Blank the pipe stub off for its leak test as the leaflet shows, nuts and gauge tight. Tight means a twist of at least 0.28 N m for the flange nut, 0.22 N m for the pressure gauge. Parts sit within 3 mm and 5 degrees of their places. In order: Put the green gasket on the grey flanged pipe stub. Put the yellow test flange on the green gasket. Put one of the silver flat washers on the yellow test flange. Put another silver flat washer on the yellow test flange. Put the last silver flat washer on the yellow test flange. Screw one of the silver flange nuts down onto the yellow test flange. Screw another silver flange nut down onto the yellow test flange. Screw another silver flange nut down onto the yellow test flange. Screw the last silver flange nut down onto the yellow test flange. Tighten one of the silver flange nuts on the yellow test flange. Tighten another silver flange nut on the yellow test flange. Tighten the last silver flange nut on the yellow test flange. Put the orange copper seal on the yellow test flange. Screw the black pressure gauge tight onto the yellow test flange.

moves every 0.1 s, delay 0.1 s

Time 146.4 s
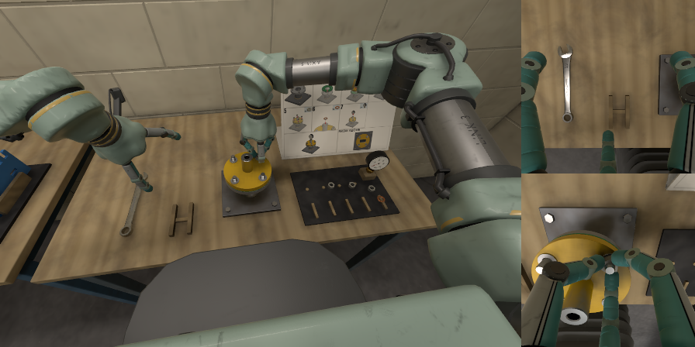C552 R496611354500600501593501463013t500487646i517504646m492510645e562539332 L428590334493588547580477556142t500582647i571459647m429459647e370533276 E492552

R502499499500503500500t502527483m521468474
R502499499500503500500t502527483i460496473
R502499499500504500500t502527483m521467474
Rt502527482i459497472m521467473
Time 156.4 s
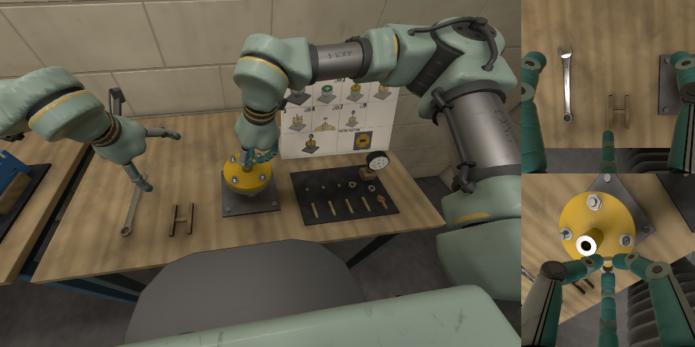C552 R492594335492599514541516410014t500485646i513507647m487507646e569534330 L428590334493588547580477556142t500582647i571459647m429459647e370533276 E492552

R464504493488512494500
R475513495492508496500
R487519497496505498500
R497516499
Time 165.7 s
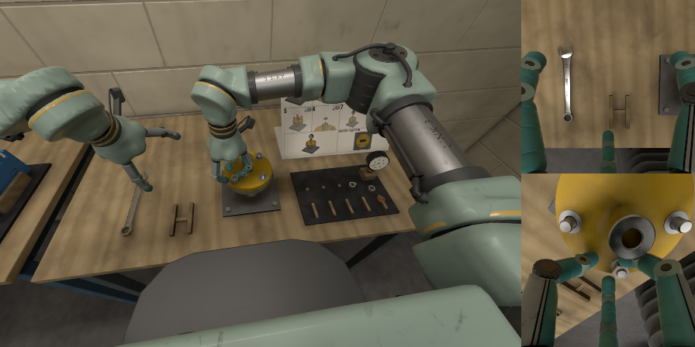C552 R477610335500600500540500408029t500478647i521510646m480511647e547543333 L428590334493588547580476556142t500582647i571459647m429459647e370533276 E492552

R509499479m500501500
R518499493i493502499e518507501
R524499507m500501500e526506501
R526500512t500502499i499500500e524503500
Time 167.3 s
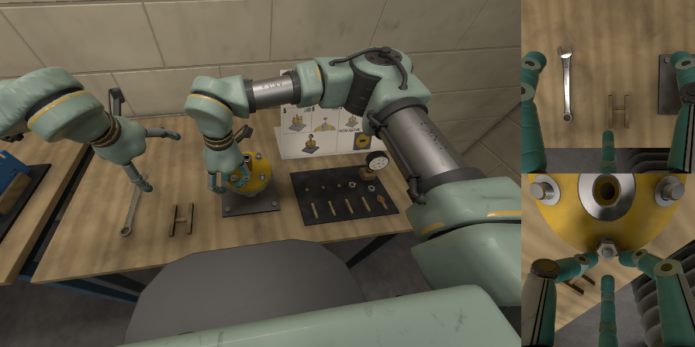C552 R476610328500600501540500408028t500478646i519512647m481510646e546544334 L428590334493588547580476556142t500582647i571459647m429459647e370533276 E492552

R502499500i500499500
Ri501499500
hold
R501498498
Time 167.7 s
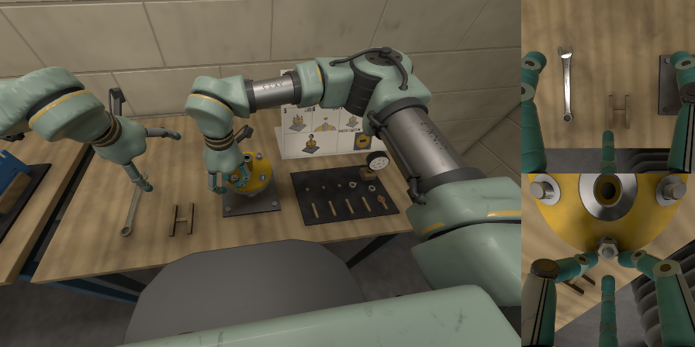C552 R477610327500600500540500408028t500478646i519511647m481511646e546544333 L428590334493588547580477556142t500582647i571459647m429459647e370533276 E492552

R501498498
hold
hold
hold
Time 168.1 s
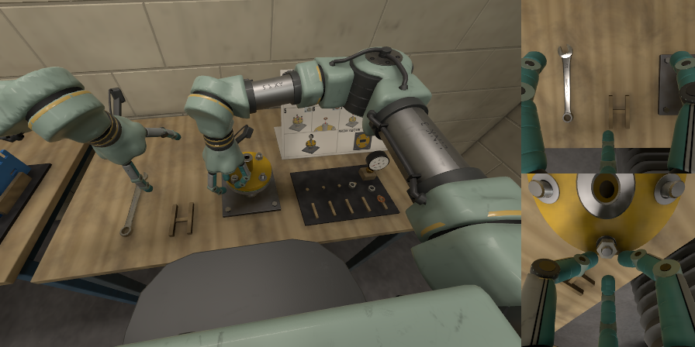C552 R477610327500600500540500408028t500478646i519511647m481511646e546544333 L428590334493588547580477556142t500582647i571459647m429459647e370533276 E492552

R511498502
R520498505
R526498509
R526500511t500502500
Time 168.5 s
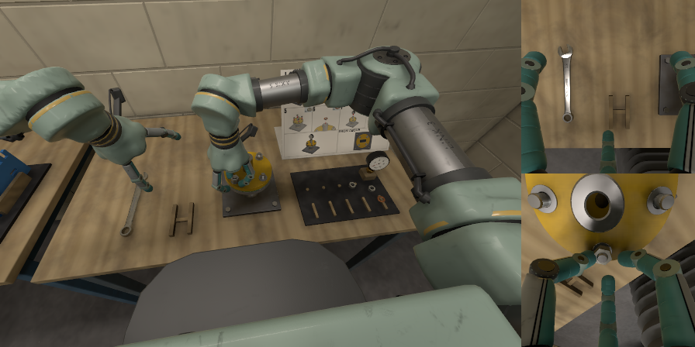C552 R481610330500600501540501408031t500473648i519511647m481511646e552544333 L428590334493588547580476556142t500582647i571459647m429459647e370533276 E492552

R513500513t500506499
R496499515t500506499
R482498516t500501499
R477499513
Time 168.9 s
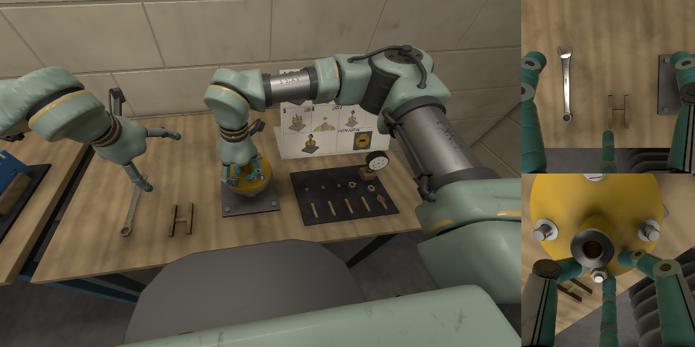C552 R482610335500600499540499408029t500479646i519511647m482518647e551544334 L428590334493588547580477556142t500582647i571459647m429459647e369533276 E492552

R481499502t500499500m500495500
R488499488m503493499
R496499475m501496499
R501499472i498502500m500498500
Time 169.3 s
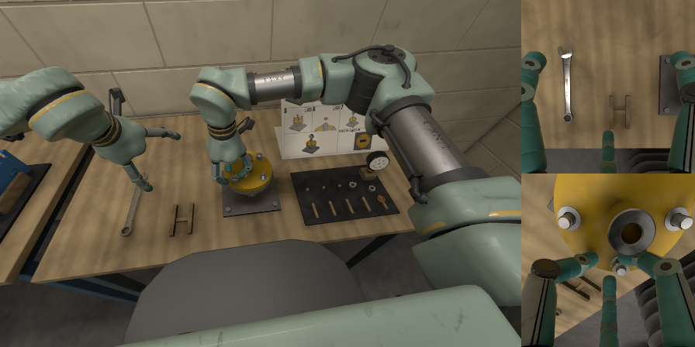C552 R477610333500600500540500408030t500478646i525506647m482512647e547544333 L428590334493588547580477556142t500582647i571459647m429459647e370533275 E492552

R509499480i495503499
R517499494i493502498
R525499506i497501499
R527499512i499501500
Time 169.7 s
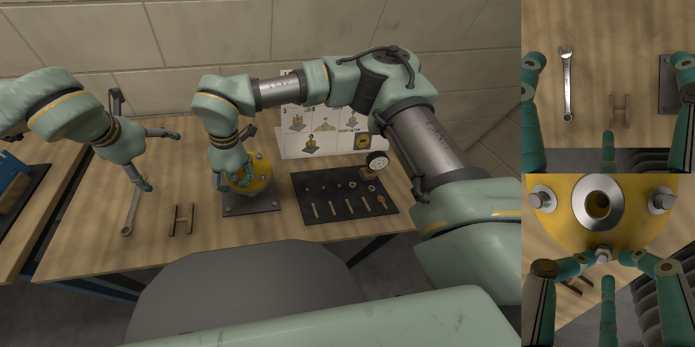C552 R481610330500600501540501408031t500473648i519511646m481511647e552544334 L428590334493588547580476556142t500582647i571459647m429459647e370533276 E492552

R515500514
R497499515t500506499
R482499515t500502500
R477498513t500500499
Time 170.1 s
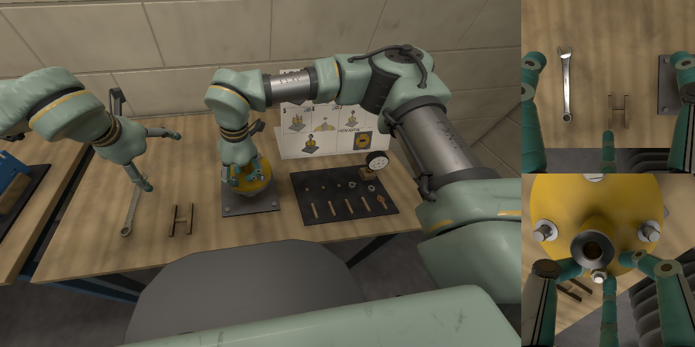C552 R482610334500600500540500408029t500479647i519511646m482518647e551544333 L428590334493588547580477556142t500582647i571459647m429459647e369533276 E492552

R481498502t500499500m500495499
R488499488m502493498
R496499475m501496498
R501499472m500498500
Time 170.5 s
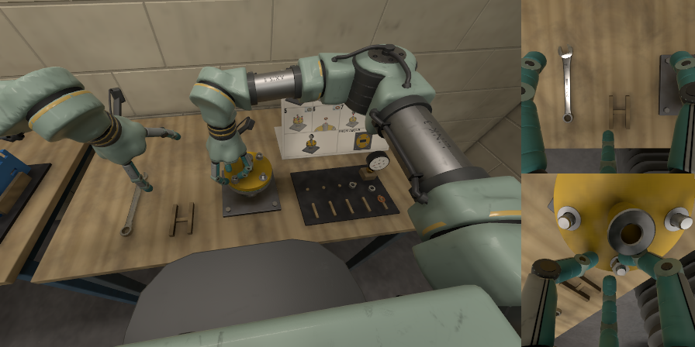C552 R477610333500600500540500408030t500478647i525507647m482512646e547543333 L428590334493588547580477556142t500582647i571459647m429459647e370533275 E492552

R509499480i495502499
R517499494i493501499
R524499506i497500500
R527500512i499501500
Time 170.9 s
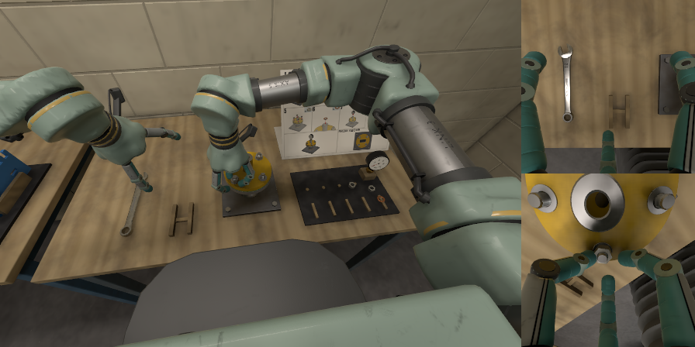C552 R481610330500600501540501409031t500473648i519511646m481511647e552544334 L428590334493588547580476556142t500582647i571459647m429459647e370533276 E492552

R515500514
R498499516t500506498
R482498516t500502499
R477498513t500500499
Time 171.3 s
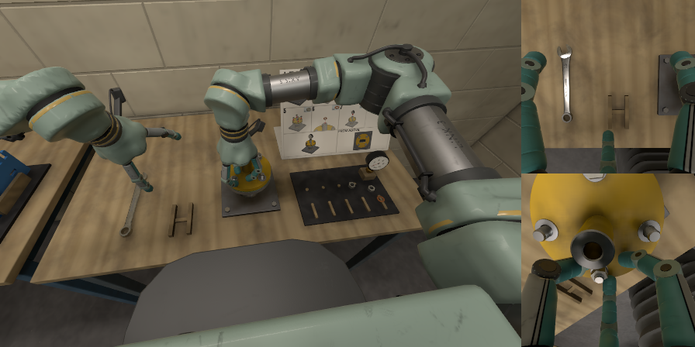C552 R482610335500600500540500408029t500479646i519511646m483518647e551543333 L428590334493588547580477556142t500582647i571459647m429459647e369533276 E492552

R480499501t500499500m500494499
R488499488m502492498
R496499475m501495499
R501498472m499498500
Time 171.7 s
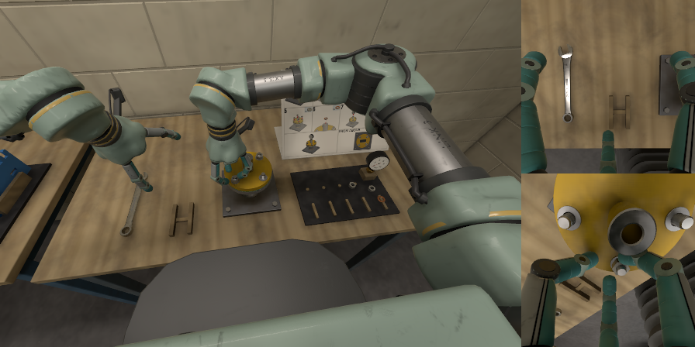C552 R477610333500600500540500408030t500478646i525507647m482512646e547543333 L428590334493588547580477556142t500582647i571459647m429459647e370533275 E492552

R509499479i495502499
R518499494i493501499
R525499506i497500500
R527500512i499501500
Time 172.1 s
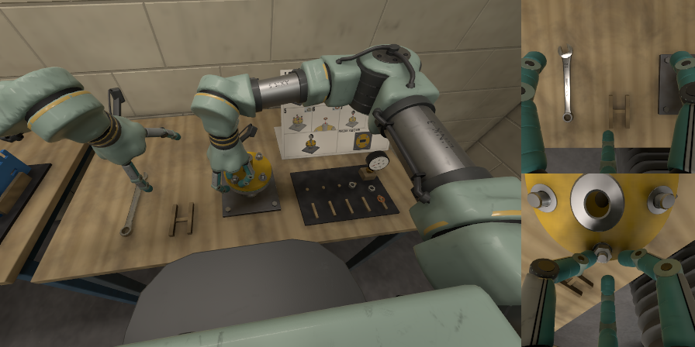C552 R481610330500600501540501409031t500473648i519511646m481511646e552543334 L428590334493588547580476556142t500582647i571459647m429459647e370533276 E492552

R515500514t500506499
R497499516t500506499
R482498516t500502500
R477499513t500499500m500498500
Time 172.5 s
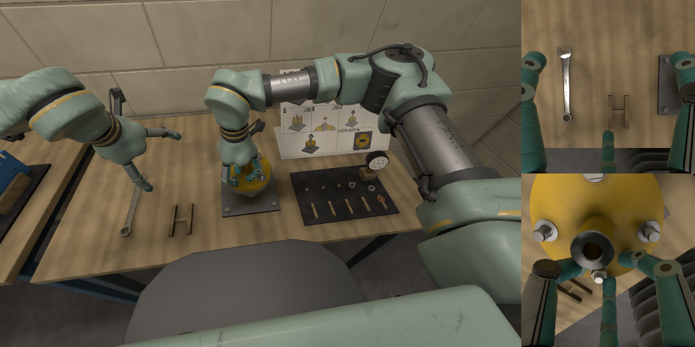C552 R482610335500600500540500408029t500479647i519511646m482518647e551543333 L428590334493588547580477556142t500582647i571459647m429459647e369533276 E492552

R481499502t500499500m501495499
R488499488m503492498
R496499475m501496499
R501498471m500498500
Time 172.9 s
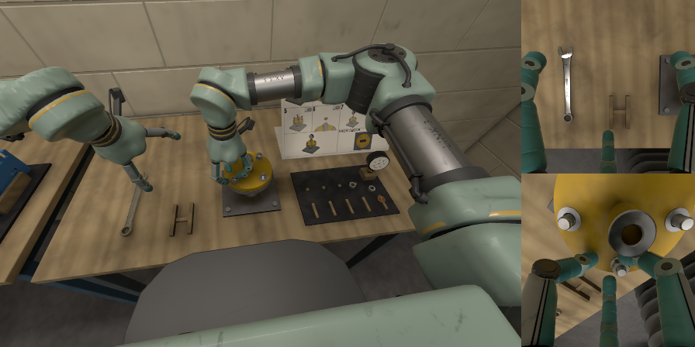C552 R477610333500600500540500408030t500478647i525506647m482511646e547543333 L428590334493588547580477556142t500582647i571459647m429459647e370533275 E492552

R509499479i494502499
R517498494i493501499
R524499506i498501500
R527500511i499501500
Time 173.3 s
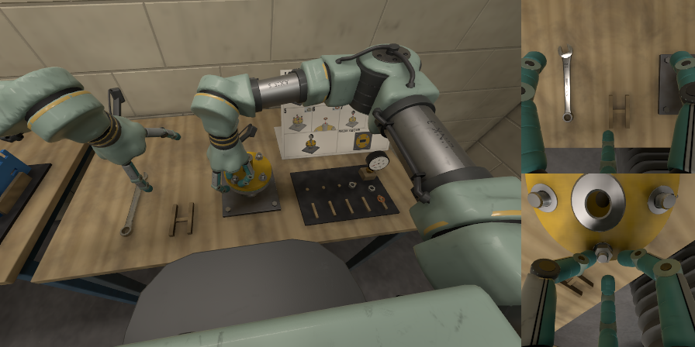C552 R480610329499600501541501409030t500475648i519510646m481511646e549543334 L428590334493588547580476556142t500582647i571459647m429459647e370533276 E492552

R518500509t500506498
R501499505500499500500t500506498
R487499501500492500500t500502499
R484500500500482500500e483501500
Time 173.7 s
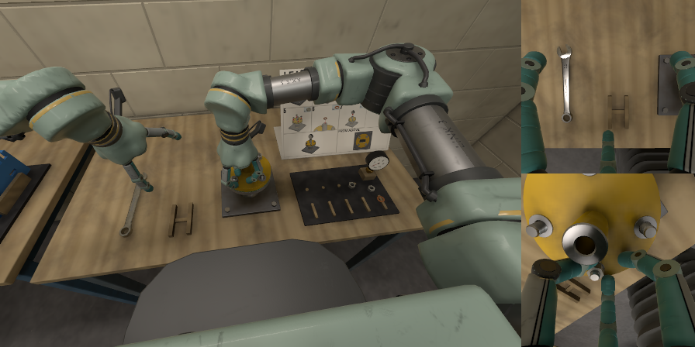C552 R482610332500600500543500409027t500479646i518511646m481511646e551543333 L428590334493588547580477556142t500582647i571459647m429459647e369533276 E492552

R489499500500464500500t500499500e491499500
R497499500500452500500e495493499
R501498500500461500500
hold
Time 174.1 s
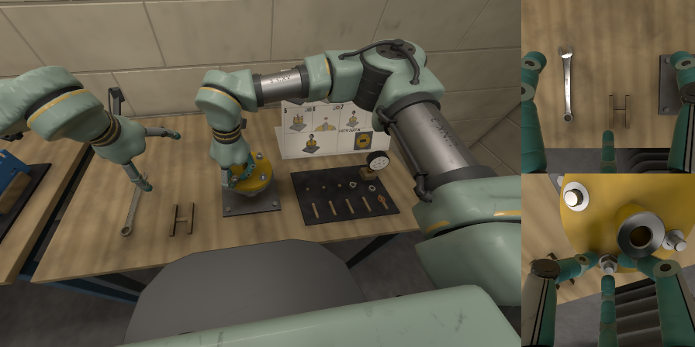C552 R480610332500600500580500440027t500478646i518511646m481511646e550540333 L428590334493588547580477556142t500582647i571459647m429459647e370533276 E492552

hold
hold
hold
hold
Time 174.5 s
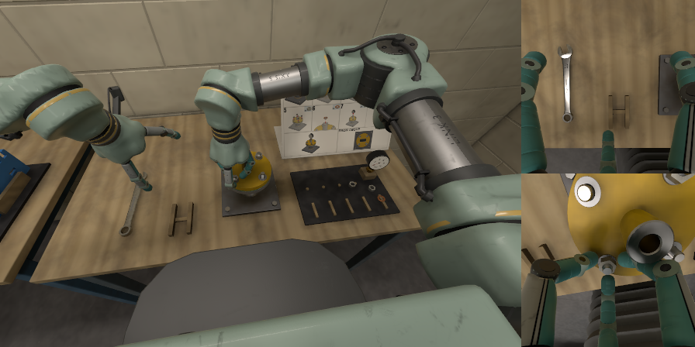C552 R480610332500600500582500443027t500478646i518511646m481511646e549540333 L428589334493588547580477556142t500582647i571459647m429459647e370533276 E492552

hold
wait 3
R501499500t500504500i496497500m504498500
hold
Rt500504500i496497500m504498500
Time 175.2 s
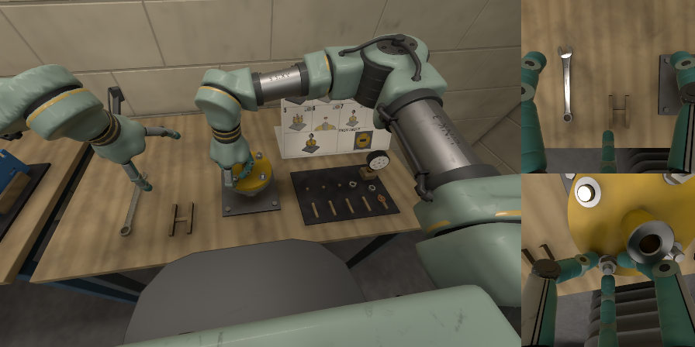C552 R480610332500600500582500443021t500481646i516509647m484509647e549540333 L428589334493588547580477556142t500582647i571459647m429459647e370533276 E492552

Rt500504500i496498500m504497500
Rt500504500i496498500m504497500
Rt500503498i494497497m506496497
Rt500514493i481489488m519489488
Rt500523486i470483477m530483477
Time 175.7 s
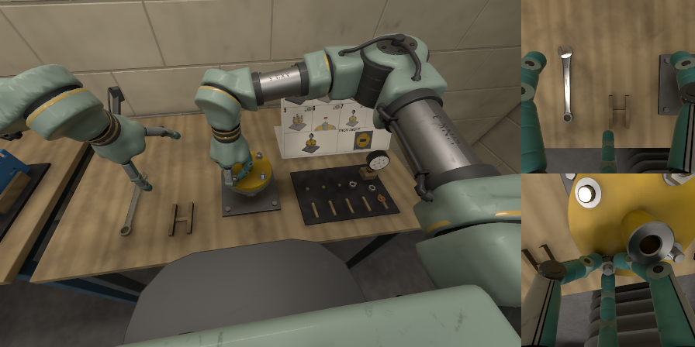C552 R480610332500600500582500443015t500484646i513507646m487508647e549540333 L428589334493588547580477556142t500582647i571459647m429459647e370533276 E492552

R501499499501501500500t500526484i468482473m532481473
R501499499501504500500
R501498499500508501500i468483474
R501499499500513501500
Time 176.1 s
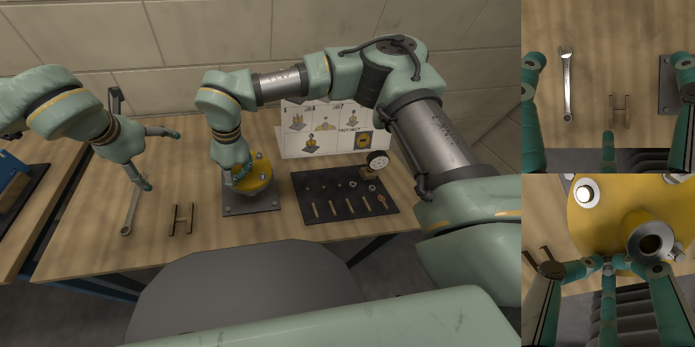C552 R480610332500600500580500440013t500485645i513506646m488508646e549540333 L428589334493588547580477556142t500582647i571459647m429459647e370533276 E492552

R501499498500515500500i468484474m530481475
R500499498500516500500
R500499498500515500500
R500499498500514500500
